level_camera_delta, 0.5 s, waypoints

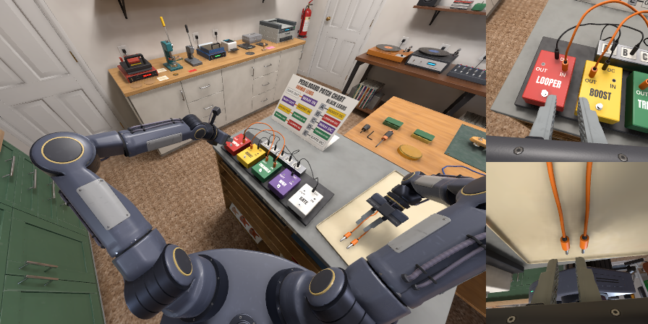R 452 621 210, -61 71 -35, 50 0 -87, 20. L -70 508 572, 45 71 55, 77 1 -64, 25. Base. Camera 688, 0 77 64, 100 0 0

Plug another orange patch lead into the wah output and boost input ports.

R468535483499500500500 L500500500500500500500 B500500500
